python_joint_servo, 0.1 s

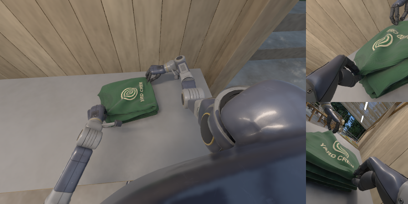R joints 32 50 -9 28 75 -89 -104, 595 -269 86, 20 47 -86, 32 80 51, 2, tips 16 35 124, 22 52 126, 1 51 126, -13 48 122, -28 49 109. L joints 71 24 -112 112 -14 -58 44, 464 70 109, 32 -6 -95, -93 18 -32, 1, tips 14 -40 124, 19 -56 125, 5 -54 126, -12 -49 122, -27 -51 109. Torso joints 641. Base. Head -28 58. Camera 94 -33 688, 46 -25 -85, -47 -88 0
right.servo_j([0.556, 0.872, -0.164, 0.488, 1.300, -1.562, -1.814])
right.gripper.move(0.002)
right.move_thumb(0.016, 0.035, 0.124)
right.move_index(0.022, 0.052, 0.126)
right.move_middle(0.001, 0.051, 0.126)
right.move_ring(-0.013, 0.048, 0.122)
right.move_little(-0.028, 0.049, 0.109)
left.servo_j([1.245, 0.413, -1.960, 1.959, -0.242, -1.009, 0.769])
left.gripper.move(0.001)
left.move_thumb(0.014, -0.040, 0.124)
left.move_index(0.019, -0.056, 0.125)
left.move_middle(0.005, -0.054, 0.126)
left.move_ring(-0.012, -0.049, 0.122)
left.move_little(-0.027, -0.051, 0.109)
torso.move(0.641)
base.move(0.000, 0.000, 0.000)
head.move(-0.489, 1.014)

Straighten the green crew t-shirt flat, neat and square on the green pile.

right.servo_j([0.557, 0.861, -0.165, 0.505, 1.297, -1.564, -1.805])
right.gripper.move(0.000)
right.move_thumb(0.020, 0.073, 0.105)
right.move_index(0.018, 0.027, 0.114)
right.move_middle(0.005, 0.040, 0.119)
right.move_ring(-0.013, 0.047, 0.122)
right.move_little(-0.028, 0.050, 0.109)
left.servo_j([1.362, 0.420, -2.157, 1.966, -0.426, -0.967, 0.932])
left.gripper.move(0.000)
left.move_thumb(0.020, -0.076, 0.104)
left.move_index(0.020, -0.037, 0.116)
left.move_middle(0.005, -0.042, 0.119)
left.move_ring(-0.012, -0.049, 0.121)
head.move(-0.488, 1.014)
